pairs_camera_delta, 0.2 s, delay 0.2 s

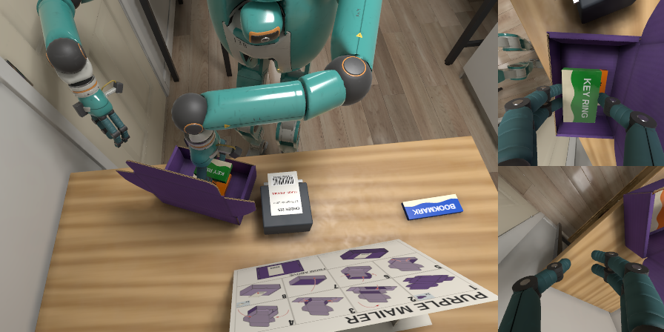R -364 -78 817, 12 67 73, 80 37 -47, 30, tips 0 -24 145, 12 23 146, -12 23 146. L -90 6 753, 5 43 90, -31 87 -39, 47, tips 0 32 145, 12 -33 146, -12 -33 146. Base. Camera 789, -8 -44 -89

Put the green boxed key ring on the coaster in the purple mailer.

R: position x=+0 y=+0 z=+0 rotation rx=+0.0 ry=+0.1 rz=+0.0 grip=+1 thumb thumb_x=+0 thumb_y=+0 thumb_z=+0 index index_x=+0 index_y=+0 index_z=+0 middle middle_x=+0 middle_y=+0 middle_z=+0 | L: position x=-31 y=+5 z=+6 rotation rx=-1.5 ry=+0.5 rz=-0.8 grip=-14 thumb thumb_x=+0 thumb_y=-8 thumb_z=-1 index index_x=+0 index_y=+7 index_z=-1 middle middle_x=+0 middle_y=+7 middle_z=-1 | base forward=+0 left=+0 turn_left=+0.0
